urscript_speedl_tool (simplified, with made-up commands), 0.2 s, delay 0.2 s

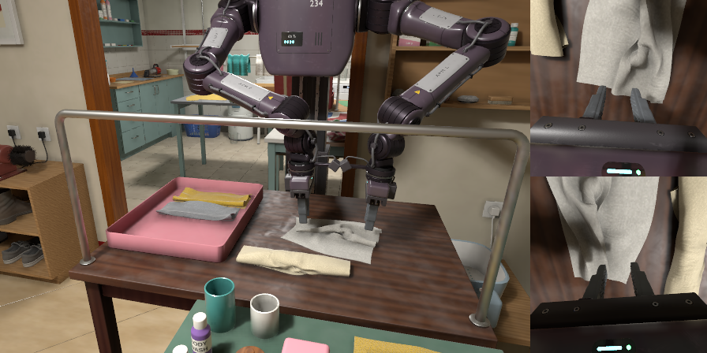R 104 438 874, 8 100 -2, -24 0 -97, 35. L 268 437 834, -9 100 2, 24 0 97, 37. Base. Camera 510, 0 35 94, 100 0 0

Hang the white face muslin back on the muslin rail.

right: speedl(in_tool([-0.014, 0.013, 0.024, 0.00, -0.04, 0.44]), a=5)
right: rq_move(173)
left: speedl(in_tool([0.031, -0.060, 0.034, -0.05, -0.03, 0.24]), a=5)
left: rq_move(177)
set_base([0.000, 0.000, 0.00])
